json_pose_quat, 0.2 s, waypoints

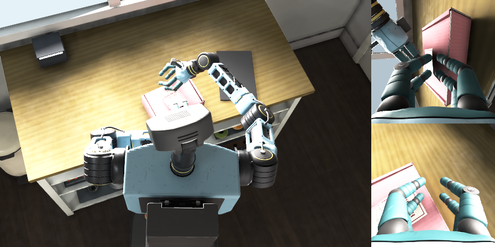R 555 56 101, 0 74 -67, 100 -1 -1, 26, tips 19 -21 131, 19 21 131, -19 21 131, -19 -27 133. L 428 -11 109, 86 12 -50, -47 -24 -85, 7, tips 19 14 131, 19 -10 130, -19 -10 130, -19 12 131. Base. Camera -339 46 1600, 42 -5 -91, 0 -100 5
{"right": {"position": [0.555, 0.056, 0.101], "rotation": [0.290, -0.651, -0.640, -0.286], "gripper": 0.026, "thumb": [0.019, -0.021, 0.131], "index": [0.019, 0.021, 0.131], "middle": [-0.019, 0.021, 0.131], "ring": [-0.019, -0.027, 0.133]}, "left": {"position": [0.428, -0.011, 0.109], "rotation": [0.347, -0.703, 0.508, -0.358], "gripper": 0.007, "thumb": [0.019, 0.014, 0.131], "index": [0.019, -0.010, 0.130], "middle": [-0.019, -0.010, 0.130], "ring": [-0.019, 0.012, 0.131]}, "base": [0.000, 0.000, 0.000]}

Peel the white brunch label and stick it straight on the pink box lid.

{"right": {"position": [0.556, 0.055, 0.094], "rotation": [0.285, -0.650, -0.642, -0.290], "ring": [-0.019, -0.018, 0.132]}, "left": {"position": [0.427, -0.011, 0.109], "rotation": [0.347, -0.703, 0.508, -0.357], "gripper": 0.017, "thumb": [0.019, 0.017, 0.131], "index": [0.019, -0.016, 0.131], "middle": [-0.019, -0.017, 0.131], "ring": [-0.019, 0.017, 0.131]}, "base": [0.000, 0.000, -0.001]}
